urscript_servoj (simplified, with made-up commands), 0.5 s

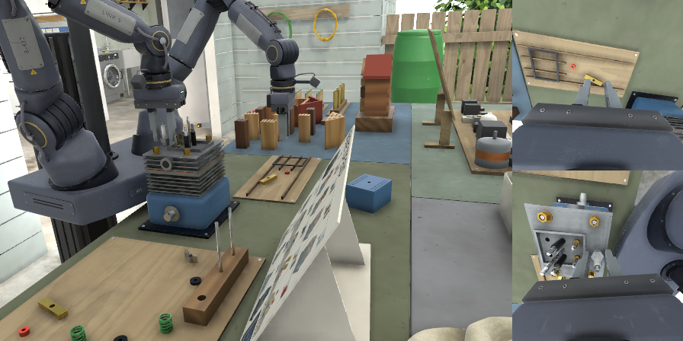R joints -7 17 45 126 -27 62 -40, 256 -45 206, 0 0 -100, -95 -32 0, 29. L joints 12 25 16 104 -32 57 -147, 446 242 154, 0 0 -100, 22 -98 0, 26. Torso joints 525. Base. Camera 926 -806 462, -45 82 -34, 88 47 -5
right: servoj([-0.1139, 0.2908, 0.7817, 2.1972, -0.4759, 1.0770, -0.6952])
right: rq_move(188)
left: servoj([0.2182, 0.4356, 0.2745, 1.8116, -0.5612, 0.9994, -2.5584])
left: rq_move(195)
set_torso([0.525])
set_base([0.000, 0.000, 0.0000])

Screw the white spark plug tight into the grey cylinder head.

right: servoj([0.0684, 0.3711, 1.0198, 2.1917, -0.5657, 1.1383, -1.6809])
left: servoj([0.2179, 0.4338, 0.2752, 1.8104, -0.5599, 1.0024, -2.5594])
set_torso([0.524])
set_base([0.000, 0.000, -0.0001])
